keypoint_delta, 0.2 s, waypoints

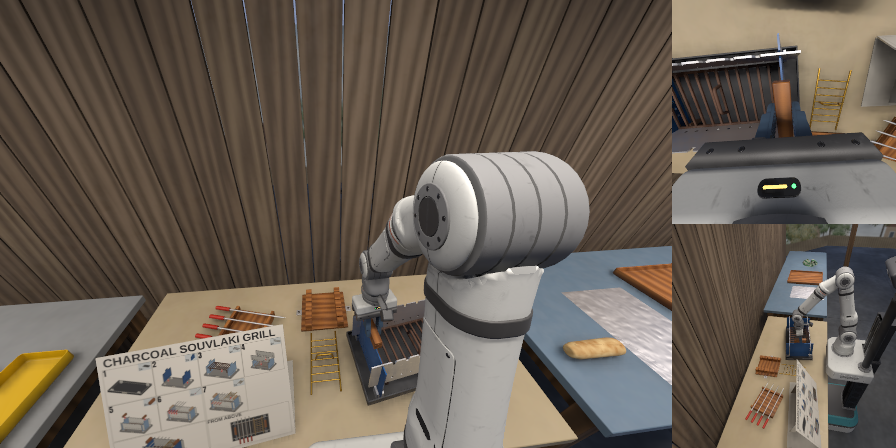R 105 596 375, 3 99 -15, -97 0 -24, 21. Base. Camera 800, 0 54 84, 100 0 0

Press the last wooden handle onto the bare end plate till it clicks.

R500514501480500495520500505 B500500500
